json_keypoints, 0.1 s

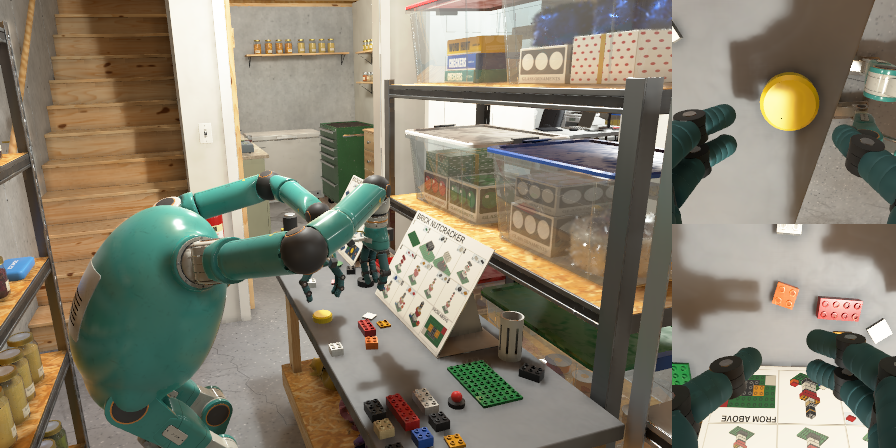R 441 -393 183, 0 1 -100, 12 99 2, 30, tips 0 -24 146, 12 23 147, -12 23 146. L 401 -175 79, 1 0 -100, -100 5 -1, 65, tips 0 42 145, 12 -40 146, -12 -41 146. Base. Camera -233 -1411 683, 47 84 -27, 87 -49 -3
{"right": {"points": [440.1, -395.0, 303.3, 437.4, -418.0, 182.9, 443.6, -368.4, 183.7], "thumb": [0.0, -24.0, 145.6], "index": [11.5, 23.3, 146.8], "middle": [-11.5, 23.0, 146.4]}, "left": {"points": [400.3, -174.3, 198.8, 358.3, -172.7, 78.5, 443.6, -176.8, 79.1], "thumb": [0.0, 42.1, 145.5], "index": [11.5, -40.3, 146.4], "middle": [-11.5, -40.7, 146.4]}, "base": [0.0, 0.0, 0.000]}

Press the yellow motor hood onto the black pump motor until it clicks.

{"right": {"points": [441.4, -393.5, 303.4, 438.6, -416.7, 183.0, 444.7, -367.1, 183.7], "thumb": [0.0, -24.4, 145.7], "index": [11.5, 23.2, 146.9], "middle": [-11.5, 23.1, 146.3]}, "left": {"points": [401.4, -172.9, 198.6, 358.7, -171.4, 78.4, 445.0, -175.7, 78.8], "thumb": [0.0, 42.3, 145.5], "index": [11.5, -40.7, 146.4]}, "base": [-4.8, -6.2, 0.000]}
